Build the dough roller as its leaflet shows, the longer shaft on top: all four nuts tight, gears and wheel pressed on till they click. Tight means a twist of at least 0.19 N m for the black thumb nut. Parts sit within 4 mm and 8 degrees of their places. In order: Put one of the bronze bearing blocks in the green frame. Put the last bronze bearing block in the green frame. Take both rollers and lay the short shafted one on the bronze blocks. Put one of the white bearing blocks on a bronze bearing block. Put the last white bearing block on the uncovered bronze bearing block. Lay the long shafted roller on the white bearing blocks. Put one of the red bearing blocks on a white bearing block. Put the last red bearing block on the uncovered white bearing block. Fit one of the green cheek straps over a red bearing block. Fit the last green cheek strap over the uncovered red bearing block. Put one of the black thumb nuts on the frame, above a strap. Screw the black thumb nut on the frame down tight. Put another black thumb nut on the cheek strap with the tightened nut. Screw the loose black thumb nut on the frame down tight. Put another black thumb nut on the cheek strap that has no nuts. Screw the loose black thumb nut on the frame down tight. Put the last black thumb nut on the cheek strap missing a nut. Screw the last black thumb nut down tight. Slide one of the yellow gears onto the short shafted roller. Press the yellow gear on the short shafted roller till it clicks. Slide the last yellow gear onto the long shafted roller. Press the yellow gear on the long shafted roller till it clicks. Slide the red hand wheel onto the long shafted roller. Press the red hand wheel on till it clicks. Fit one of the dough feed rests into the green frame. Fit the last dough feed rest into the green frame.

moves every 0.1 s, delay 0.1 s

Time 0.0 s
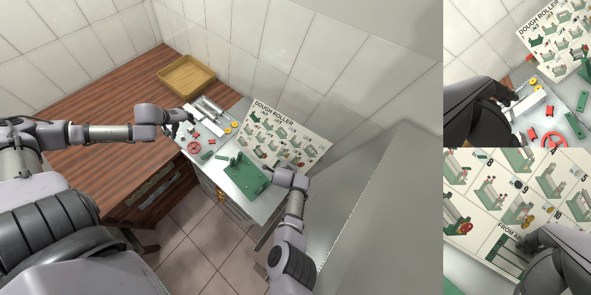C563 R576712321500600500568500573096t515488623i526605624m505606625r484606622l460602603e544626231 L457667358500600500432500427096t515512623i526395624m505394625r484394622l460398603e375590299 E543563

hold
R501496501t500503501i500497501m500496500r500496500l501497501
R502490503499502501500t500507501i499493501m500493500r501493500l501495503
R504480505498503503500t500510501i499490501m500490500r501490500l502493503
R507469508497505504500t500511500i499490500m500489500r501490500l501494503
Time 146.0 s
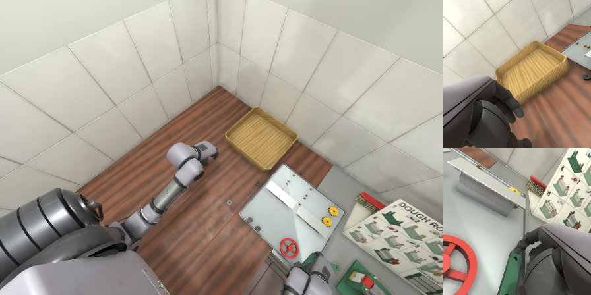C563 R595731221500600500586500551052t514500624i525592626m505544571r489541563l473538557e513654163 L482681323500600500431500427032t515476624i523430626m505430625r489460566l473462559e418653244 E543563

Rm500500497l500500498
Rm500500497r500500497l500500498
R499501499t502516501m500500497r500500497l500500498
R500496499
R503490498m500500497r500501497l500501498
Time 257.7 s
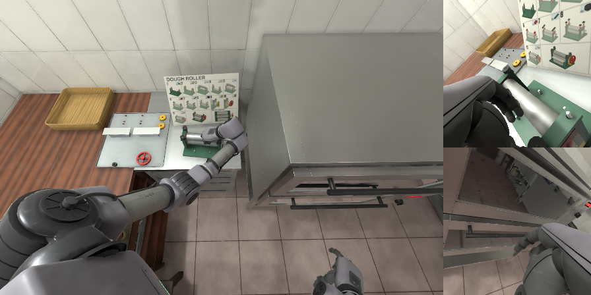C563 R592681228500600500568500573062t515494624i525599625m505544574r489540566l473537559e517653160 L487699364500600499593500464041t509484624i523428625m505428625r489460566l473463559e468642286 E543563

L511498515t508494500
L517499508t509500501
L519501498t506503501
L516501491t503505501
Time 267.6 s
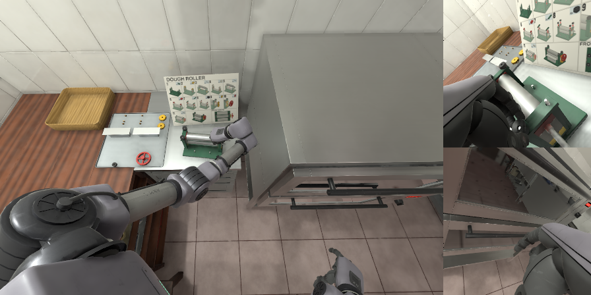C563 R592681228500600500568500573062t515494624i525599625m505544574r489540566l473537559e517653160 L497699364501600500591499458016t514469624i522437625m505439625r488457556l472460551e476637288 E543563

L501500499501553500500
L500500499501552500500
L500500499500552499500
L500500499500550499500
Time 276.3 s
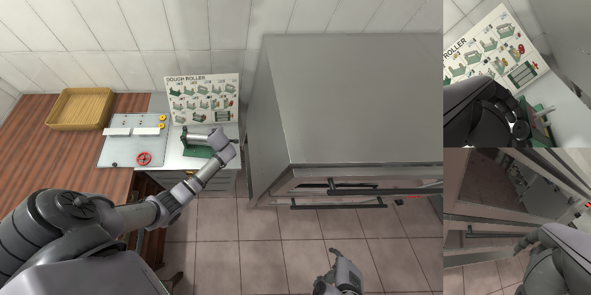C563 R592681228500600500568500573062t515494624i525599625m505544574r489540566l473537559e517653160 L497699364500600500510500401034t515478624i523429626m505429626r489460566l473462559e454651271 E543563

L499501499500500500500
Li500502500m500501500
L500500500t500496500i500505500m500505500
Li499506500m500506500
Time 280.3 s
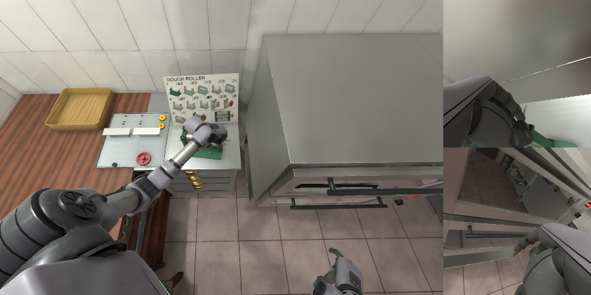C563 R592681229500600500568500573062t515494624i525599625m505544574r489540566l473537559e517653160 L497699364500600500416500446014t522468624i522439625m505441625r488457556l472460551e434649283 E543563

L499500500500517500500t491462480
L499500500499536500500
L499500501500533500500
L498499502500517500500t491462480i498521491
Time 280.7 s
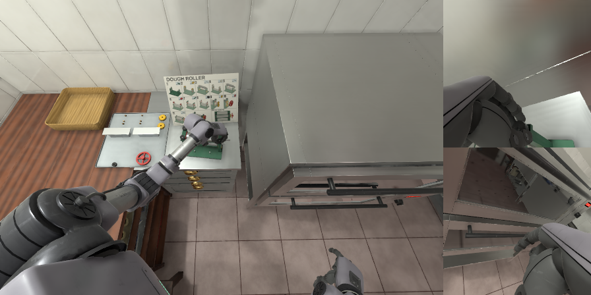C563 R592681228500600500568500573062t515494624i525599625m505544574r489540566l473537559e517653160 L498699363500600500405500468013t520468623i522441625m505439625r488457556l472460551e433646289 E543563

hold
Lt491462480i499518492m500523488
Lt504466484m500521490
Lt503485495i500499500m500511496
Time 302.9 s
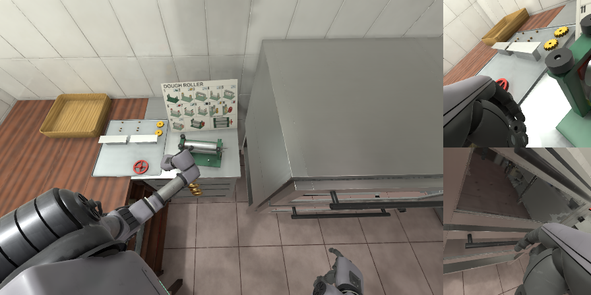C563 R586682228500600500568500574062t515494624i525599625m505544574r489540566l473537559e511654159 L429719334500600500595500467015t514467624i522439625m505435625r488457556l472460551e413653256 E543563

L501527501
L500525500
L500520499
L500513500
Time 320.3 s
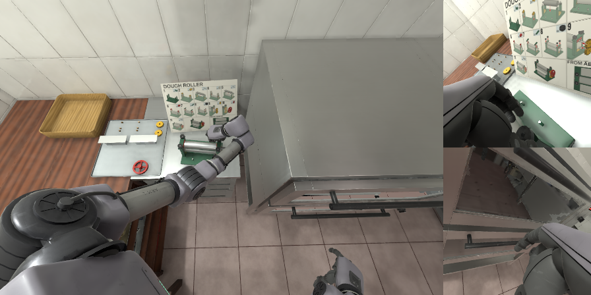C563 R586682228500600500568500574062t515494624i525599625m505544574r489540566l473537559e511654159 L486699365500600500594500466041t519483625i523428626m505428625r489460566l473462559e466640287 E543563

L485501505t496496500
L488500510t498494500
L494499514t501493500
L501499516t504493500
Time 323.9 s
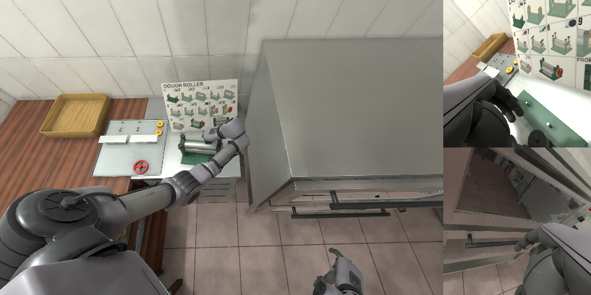C563 R586682228500600500568500574062t515494624i525599625m505544574r489540566l473537559e511654159 L481700364500600500594500466042t512484625i523428626m505428625r489460566l473462559e462642285 E543563

L500499517t504494499
L508499515t505496499
L515499510t505500500
L517500503
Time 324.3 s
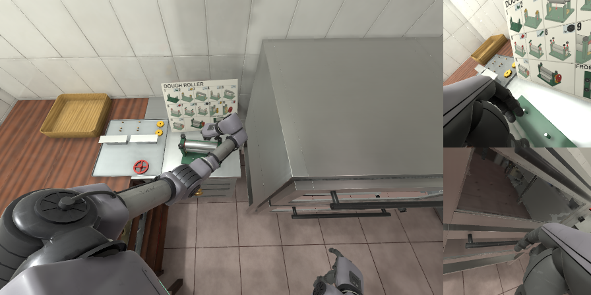C563 R586682228500600500568500574062t515494624i525599625m505544574r489540566l473537559e511654159 L480700370500600500594500465031t513474623i523428626m505428625r489460566l473462559e463639291 E543563

L517501495t502506502
L514501489t500508502
L509502483t498511502
L507502483t495512502
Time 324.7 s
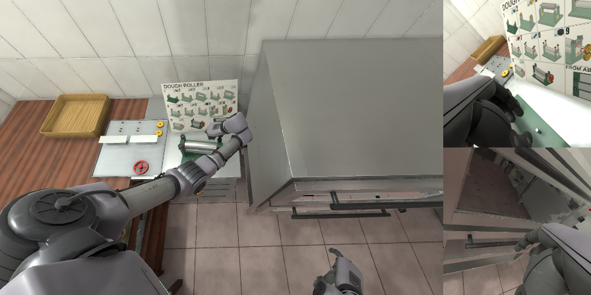C563 R586682229500600500568500574062t515494624i525599625m505544574r489540566l473537559e511654159 L486699370500600501594500466028t521470623i523428626m505428625r489460566l473462559e468637291 E543563

L509503486t492511501
L508501493t492505500
L505499499t497499500
Lt500496500
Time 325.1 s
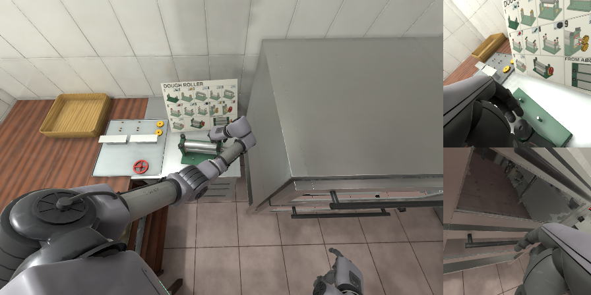C563 R586682228500600500568500574062t515494624i525599625m505544574r489540566l473537559e511654159 L489700365500600500594500466041t515483625i523428626m505428625r489460566l473462559e469638288 E543563

Lt501495500
Lt501497499
L501500500t500494499i500505500m500504500
L502500500t500493500i499506500m500505500
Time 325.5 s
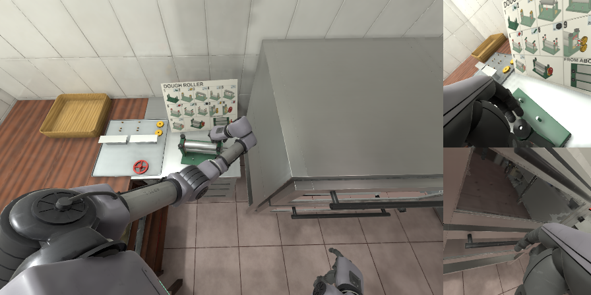C563 R586682228500600500568500574062t515494624i525599625m505544574r489540566l473537559e511654159 L489700365500600500594500466036t515479625i523428626m505428625r489460566l473462559e469638288 E543563

Lt500495500i499506500m500505500
Lt500496500i499506500m500505500
Lt500495500m500505500
Li500501499m500505500
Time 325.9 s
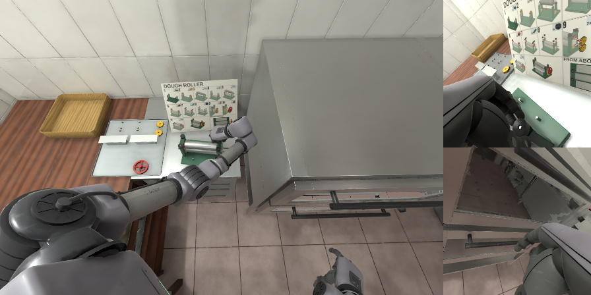C563 R586682228500600500568500574062t515494624i525599625m505544574r489540566l473537559e511654159 L490700365500600500594500466024t515473624i522434626m505435625r489460566l473462559e470637288 E543563

Lt500495500m500506500
L501501500t501493498i499508498m500504498
Lt502478492i499516496m500511495r500500498l500500498
Lt504467485i498522493m500516491r500500497
Lt505464483i498522492m500517491l500500497
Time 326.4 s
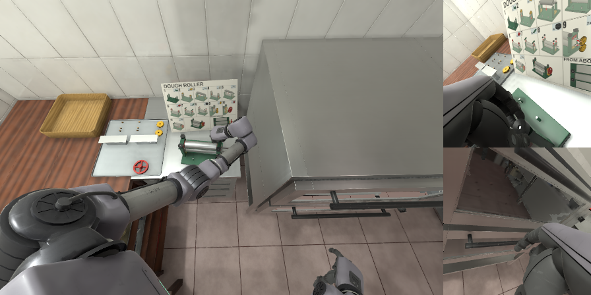C563 R586682228500600500568500574062t515494624i525599625m505544574r489540566l473537559e511654159 L490700365500600500594500466018t515469624i522435626m505438625r489460566l473462559e470637288 E543563

Lr500500497
L500500500500510500500r500500497l500500498
L500500500500526500500l500500498
L500500500500537499500r500500497l500500498
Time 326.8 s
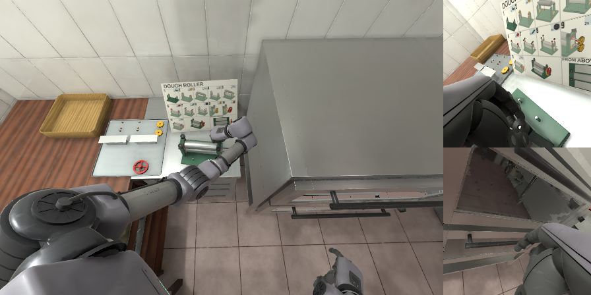C563 R586682229500600500568500574062t515494624i525599625m505544574r489540566l473537559e511654159 L490700365500600500592500461016t514468624i522436626m505438625r489459562l473462556e469639287 E543563

L501500500500540500500t506464482i498523491m500517492l500499498
L501500500500540500500t506461479i498526490m500519490r500499497l500499498
L501500500500539500500l500499498
L501500500500536499500r500499498l500499498
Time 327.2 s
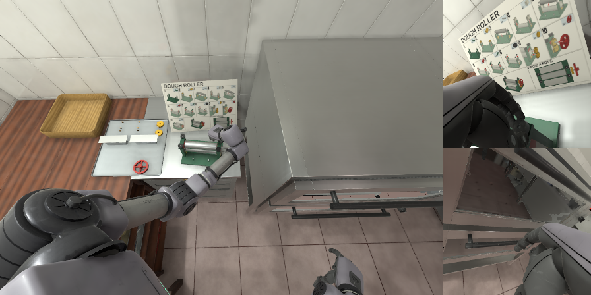C563 R586682228500600500568500574062t515494624i525599625m505544574r489540566l473537559e511654159 L490700365500600500556500417016t514467624i522436626m505438625r488459558l473462553e458648276 E543563

L501500500500533499500r500499498
L501500500500524499500
L501500500500511500500
hold
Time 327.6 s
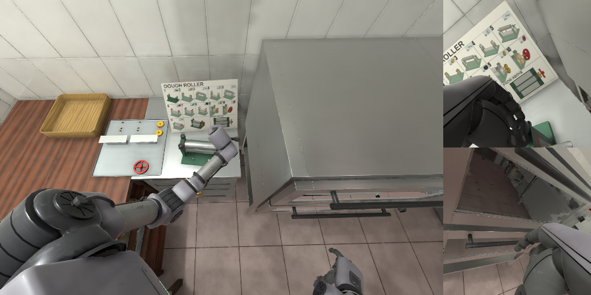C563 R586682228500600500568500574062t515494624i525599625m505544574r489540566l473537559e511654159 L490700365500600500512500401016t514468624i522436626m505438625r488458556l472461552e448652272 E543563

hold
L501500500500521500500
L501500500500539500500
L501499500500529499500
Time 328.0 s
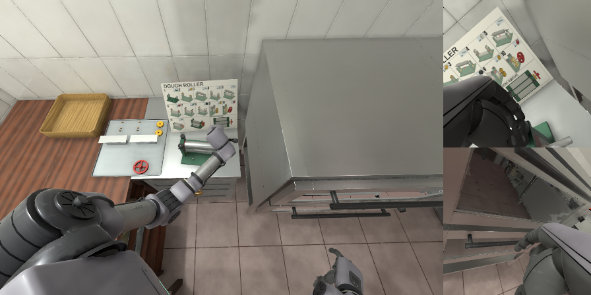C563 R586682228500600500568500574062t515494624i525599625m505544574r489540566l473537559e511654159 L489700365500600500498500400016t514468624i522436626m505438625r488458556l472461551e444652271 E543563

L502499500500511499500
hold
hold
L502500500499521500500
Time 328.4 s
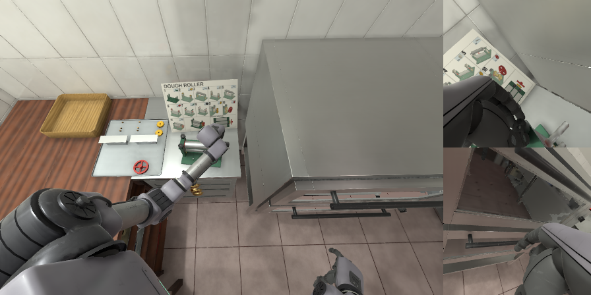C563 R586682228500600500568500574062t515494624i525599625m505544574r489540566l473537559e511654159 L489700365500600501472501404016t515468624i522436626m505439625r488458556l472461551e439653272 E543563

L502500500499539500500
L502499499500529500500
L502499499500511500500
hold
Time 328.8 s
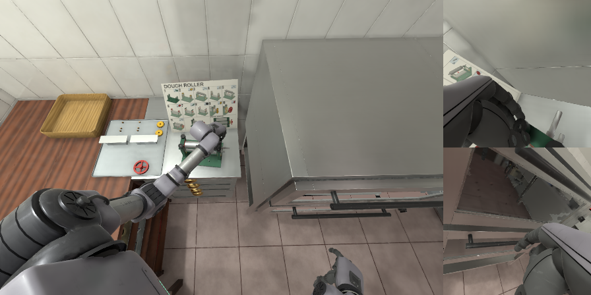C563 R586682229500600500568500574062t515494624i525599625m505544574r489540566l473537559e511654159 L489700365500600501440500420015t516468624i522436626m505439625r488458556l472461551e432652277 E543563

hold
L503500499499522500500
L503500499499539500500
L502499498500530499500
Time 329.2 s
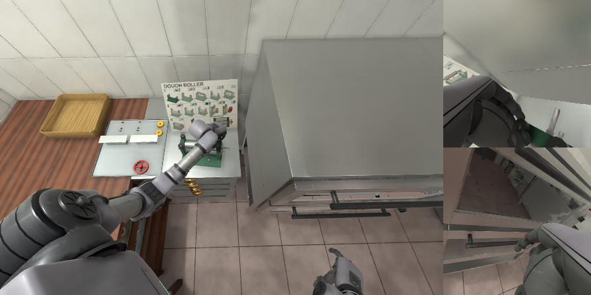C563 R586682228500600500568500574062t515494624i525599625m505544574r489540566l473537559e511654159 L489700365500600500429500429015t517468624i522437626m505439625r488458556l472461551e430651279 E543563

L503499498500512499500t502460478i498525489m500517491r500499500l500499499
hold
hold
L503500497499522500500t500460478
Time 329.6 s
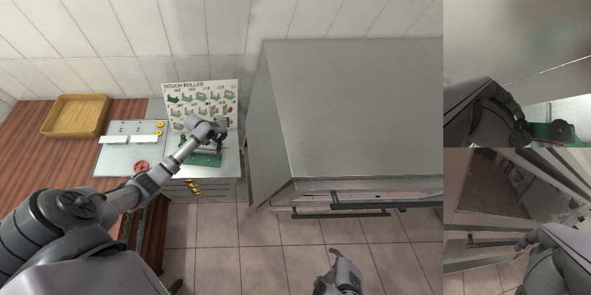C563 R586682228500600500568500574062t515494624i525599625m505544574r489540566l473537559e511654159 L489700365500600501413501450015t519468624i522436626m505440624r488457556l472460551e427649284 E543563

L503500497499540500500
L503499497499530500500
L502499497499512500500
Lt498460479m500516492
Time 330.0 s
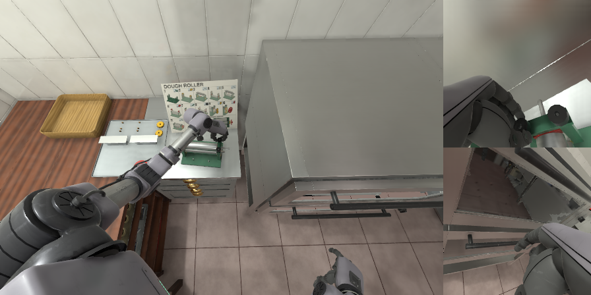C563 R586682229500600500568500574062t515494624i525599625m505544574r489540566l473537559e511654159 L489700365500600501401500484015t519468624i522436626m505441624r488457556l472460551e427645292 E543563

hold
L503500496499505500500
L502500496499522500500
L502500497499538501500
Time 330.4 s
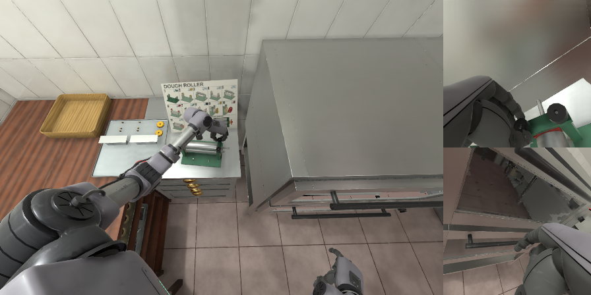C563 R586682229500600500568500574062t515494624i525599625m505544574r489540566l473537559e511654159 L489700365500600501401500488015t519468624i522436626m505441625r488457556l472460551e427644293 E543563

L502500496499530500500t497460478
hold
Lt494460478m500513492
L501500495498502501500
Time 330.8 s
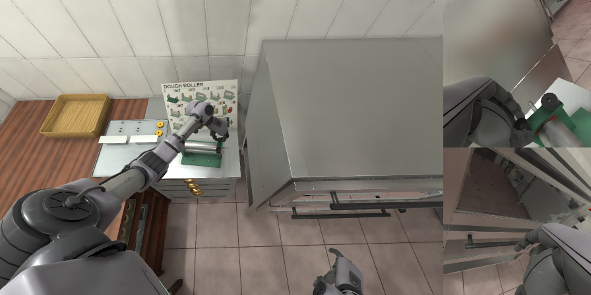C563 R586682229500600500568500574062t515494624i525599625m505544574r489540566l473537559e511654159 L489700366501600502403500523014t521468624i522436626m505442625r488457556l472460551e433639301 E543563

Lt493460478m500514492
hold
hold
Ri500501500m500500504 Lt492460478
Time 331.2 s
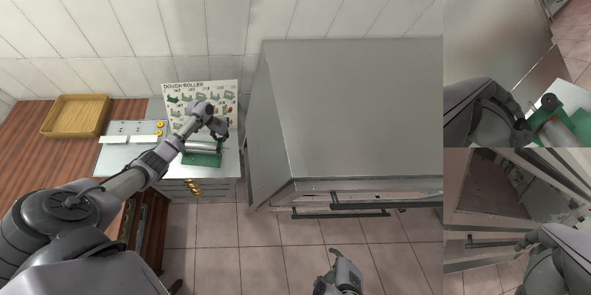C563 R586682229500600500568500574062t515494624i525599625m505544574r489540566l473537559e511654159 L489700366500600501403500523014t520468624i522436626m505442625r488457556l472460551e434639301 E543563

Rt500498500i500503500m500504522
Rt500495499i501506499m500527543
Rt500495499i501506499m500552545
Rt501496499m500556528
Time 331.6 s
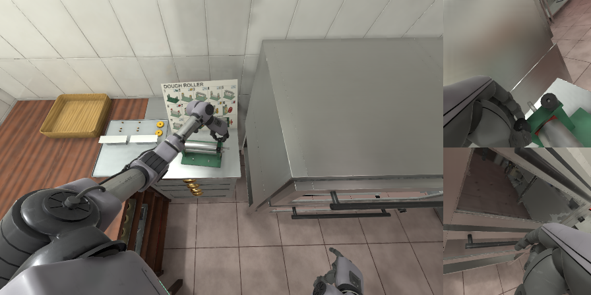C563 R586682229500600500568500574065t515493624i525601625m505544588r489540566l473537559e511654159 L489700365500600501403500523015t519468624i522436626m505441625r488457556l472460551e434639301 E543563

Rm500537508 Lt492460479
Rm500518500
hold
hold
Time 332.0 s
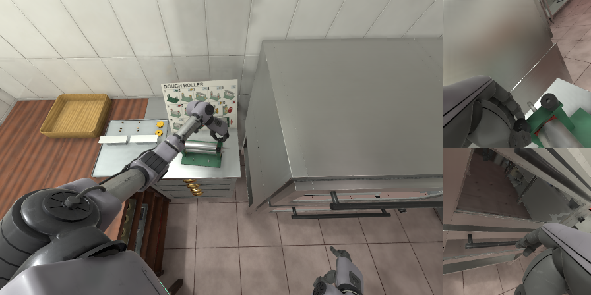C563 R586682229500600500568500574096t515488623i526606624m505603625r489540566l473537559e511654159 L489700365500600501403500523015t517468624i522437626m505441625r488457556l472460551e434639301 E543563

hold
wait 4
Lt495470487i499517493m500511494
Lt497491498i500505499m500503499
Lt500501500i500499500m500499500
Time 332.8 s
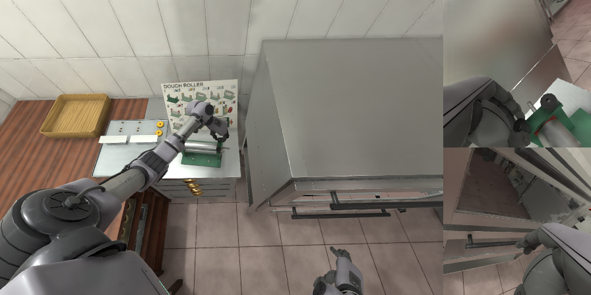C563 R586682229500600500568500574096t515488623i526606624m505606625r489540566l473537559e511654159 L489700365500600501403500523016t517469624i522437626m505440625r488457556l472460551e433639301 E543563

hold
Lt499499499i500498500
Lt500499499i500498500m500500499
L500500500t500501499i500496500m500497499
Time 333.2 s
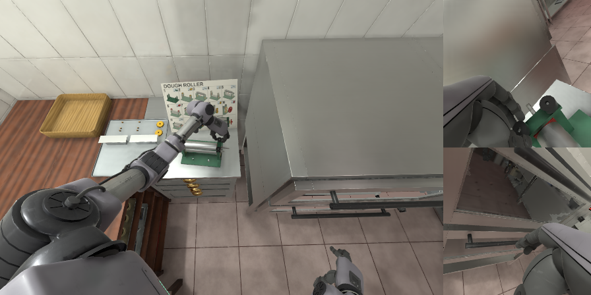C563 R586682228500600500568500574096t515488623i526606624m505606625r489540566l473537559e511654159 L490700365500600500403500524021t517473625i522436626m505438625r488457556l472460551e434639301 E543563

Lt499504500i501494500m500492500r500501503l500501503
Lt499506500i501494500m500490500r500501505l501502505
Li500497500m500494501r500501505l501502506
Lt499501500r500501505l500501505
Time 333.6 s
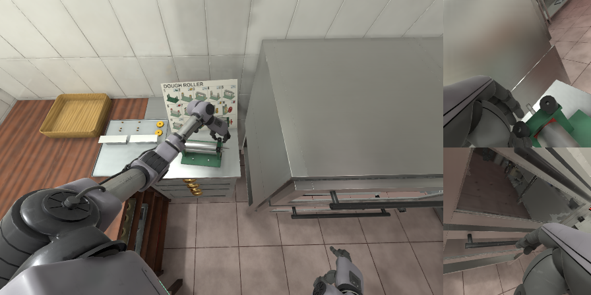C563 R586682228500600500568500574096t515488623i526606624m505606625r489540566l473537559e511654159 L490700365500600500403500525031t516476624i523430626m505431625r488458558l473461553e434639301 E543563

Lr500501505l500501504
Lr500501504
Lr500501503
L500499500500499500500
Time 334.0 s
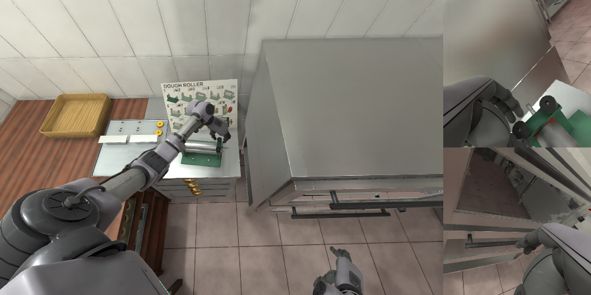C563 R586682228500600500568500574096t515488623i526606624m505606625r489540566l473537559e511654159 L490700365500600500403500525034t515478624i523429626m505429626r489459564l473462558e434639301 E543563

L500495500500494500500
L499490499500487500500
L499485498500478500500
L498483493500471500500
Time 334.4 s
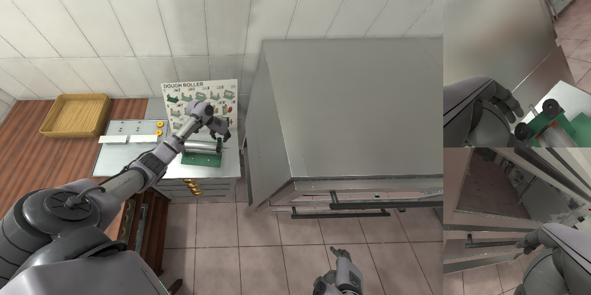C563 R586682228500600500568500574096t515488623i526606624m505606625r489540566l473537559e511654159 L489698364500600500401500515034t515477624i523429626m505429626r489460566l473463559e431641299 E543563

L495484481500468500500
L490485467500468500500
L487485453500470500500
L484484444500471500500
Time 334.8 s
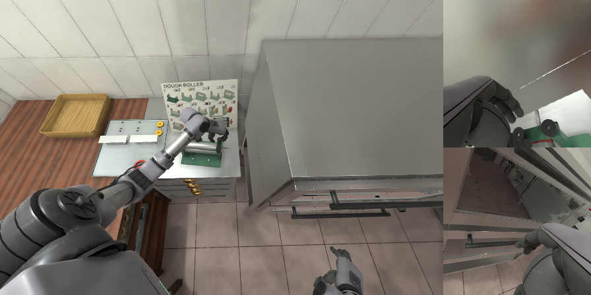C563 R586682228500600500568500574096t515488623i526606624m505606625r489540566l473537559e511654159 L487691357500600500404500471033t515477624i523429626m505429626r489460566l473463559e419647285 E543563

L484485443500472500500
L484486447500474500500
L489490462500481500500
L492493475499488500500
